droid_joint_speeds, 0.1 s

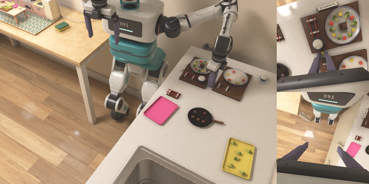R joints 151 3 -114 69 -28 99 -122, 373 4 278, 0 0 -100, 0 100 0, 128. L joints 60 129 -61 123 108 -84 73, 194 522 18, 0 0 -100, -97 25 0, 21. Torso joints 288. Base. Camera 1239 559 991, -63 -27 -73, -40 92 0

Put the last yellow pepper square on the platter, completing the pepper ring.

[0.00, 0.00, 0.00, 0.01, 0.00, 0.00, 0.00, 0.00, 0.01, 0.01, -0.02, 0.01, -0.01, 0.02, 0.00, 0.84, 0.000, 0.000, 0.000, 0.00]
